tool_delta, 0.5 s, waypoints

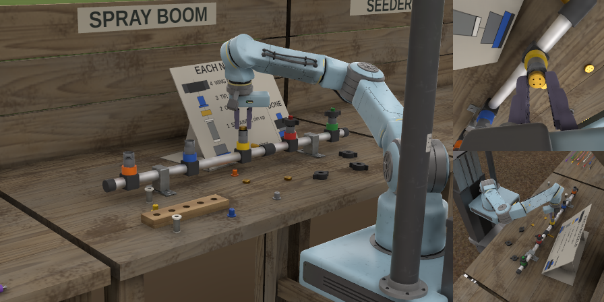R 39 423 1791, 1 99 13, 100 -1 1, 19. Base. Camera 1375, 0 27 96, 100 -1 0

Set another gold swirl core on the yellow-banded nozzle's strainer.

R500500504500500500491 B500500500
